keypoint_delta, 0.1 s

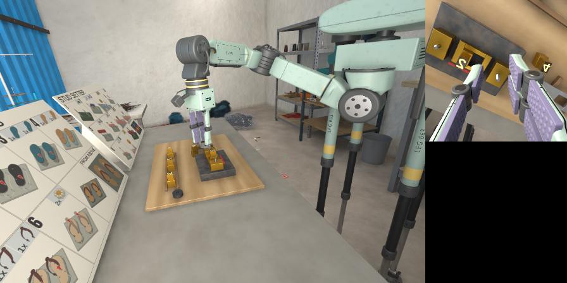R -49 223 595, 0 100 0, -66 0 76, 30. Base. Camera 324, -3 37 93, 100 9 0

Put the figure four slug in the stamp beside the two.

R491500512485500492515500510 B500500500
